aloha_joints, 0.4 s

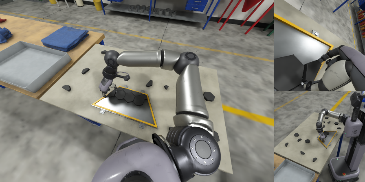R joints 100 37 84 104 -63 -67 -47, 415 16 30, 6 -14 -99, -33 93 -16, 34, tips 12 8 105, 12 71 105, 5 38 53, -9 37 47. Torso joints 674. Base. Head -21 58. Camera 116 -26 473, 50 -19 -85, -36 -93 0
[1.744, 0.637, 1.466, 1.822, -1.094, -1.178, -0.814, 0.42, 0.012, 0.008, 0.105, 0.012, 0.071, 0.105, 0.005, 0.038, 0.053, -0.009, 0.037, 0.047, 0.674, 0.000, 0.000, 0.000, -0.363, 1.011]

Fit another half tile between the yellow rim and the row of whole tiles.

[1.742, 0.647, 1.464, 1.818, -1.093, -1.181, -0.828, 0.48, 0.012, 0.004, 0.104, 0.012, 0.075, 0.105, 0.005, 0.038, 0.053, -0.009, 0.037, 0.047, 0.674, 0.000, 0.000, 0.000, -0.362, 1.009]
